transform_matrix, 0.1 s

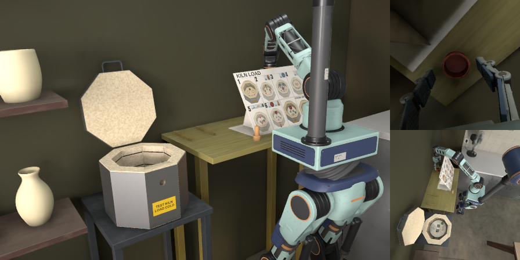R 614 -223 986, 0 0 -100, 39 92 0, 84. Base. Camera -823 891 1370, 87 -40 -28, -43 -90 -5
matrix: -0.919 0.394 0.000 0.614 0.394 0.919 -0.003 -0.223 -0.002 -0.003 -1.000 0.986; gripper: 0.084
base: 0.000 0.000 0.000

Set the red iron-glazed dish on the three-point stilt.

matrix: -0.919 0.394 0.001 0.616 0.394 0.919 -0.004 -0.223 -0.002 -0.003 -1.000 0.978
